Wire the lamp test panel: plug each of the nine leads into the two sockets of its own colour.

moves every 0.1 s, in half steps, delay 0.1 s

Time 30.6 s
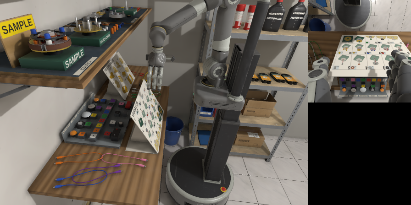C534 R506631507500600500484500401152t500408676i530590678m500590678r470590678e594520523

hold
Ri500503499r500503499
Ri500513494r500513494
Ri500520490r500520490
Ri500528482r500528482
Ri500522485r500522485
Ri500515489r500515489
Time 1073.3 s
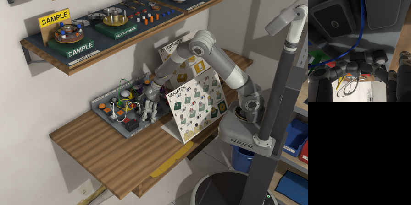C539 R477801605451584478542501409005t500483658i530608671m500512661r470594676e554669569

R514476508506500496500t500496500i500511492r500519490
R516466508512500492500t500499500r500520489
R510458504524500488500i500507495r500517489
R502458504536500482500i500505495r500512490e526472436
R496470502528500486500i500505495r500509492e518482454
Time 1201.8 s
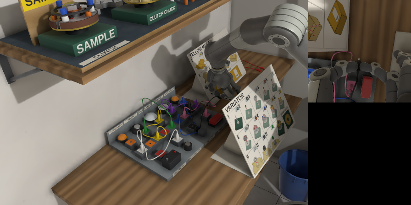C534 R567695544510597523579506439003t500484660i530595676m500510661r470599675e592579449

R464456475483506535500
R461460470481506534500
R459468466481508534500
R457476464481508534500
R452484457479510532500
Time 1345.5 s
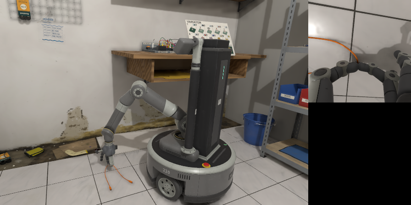C516 R424721584497600503450496586000t500485658i530595676m500504661r470596676e481571570

R509442475500496504500
R509440473500496504500
R509438475500496504500
R509436475497496503500
R507438475497496503500
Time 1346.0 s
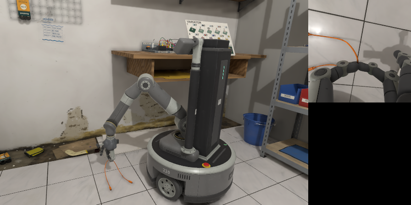C516 R426704577492600501447495584000t500486658i530595676m500504661r470595676e493558567

R506438476499496503500
R504436479501494502500
R504434479501494504500
R503434480500494504500
R501434480499494503500
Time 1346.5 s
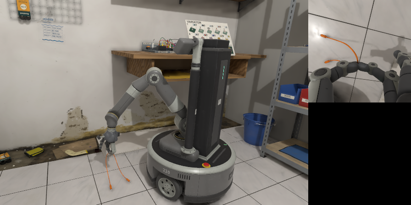C516 R427686571488599501442492581000t500486658i530595676m500504661r470595676e506548565

R501436482499494503500
R500434483500494504500
R500434483501494504500
R498434484501494502500
R498434484499494503500
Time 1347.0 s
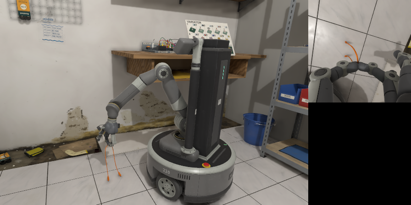C516 R427667566484599500438490578000t500486658i530595676m500504661r470595676e518541566

R496434484500494504500
R494434485500492504500
R492434486500492504500
R493434488500492506500
R491434488500492506500
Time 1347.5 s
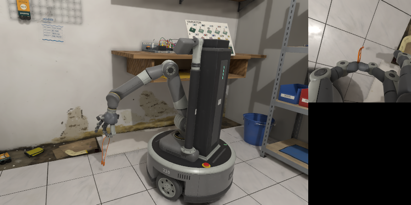C516 R426649562479598498433487573000t500486658i530595676m500504661r470595676e529536568

R491434488500492506500
R489434489500492504500
R490440491500492504500
R492452490500492504500
R495468493
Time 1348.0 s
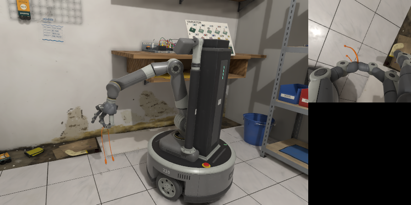C516 R423632559474597497429483568000t500486658i530595676m500504661r470595676e535535570

R497484499
hold
hold
hold
hold
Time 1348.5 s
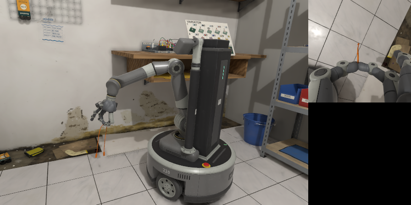C516 R423630559474596496428483568000t500486658i530595676m500504661r470595676e535534570

hold
R500500500501500502500
hold
hold
hold
